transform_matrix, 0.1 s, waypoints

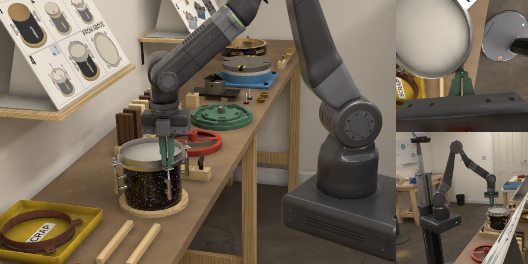R 396 275 996, 0 -1 -100, -85 -53 0, 4. Base. Camera -594 1350 1618, 60 -72 -36, -78 -63 -3
matrix: 0.528 -0.849 0.002 0.396 -0.849 -0.528 -0.005 0.275 0.006 0.001 -1.000 0.996; gripper: 0.004
base: 0.000 0.000 0.000

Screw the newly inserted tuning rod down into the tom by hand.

matrix: 0.120 -0.993 -0.001 0.395 -0.993 -0.120 -0.007 0.275 0.006 0.002 -1.000 0.996; gripper: 0.014
base: 0.000 -0.001 0.000
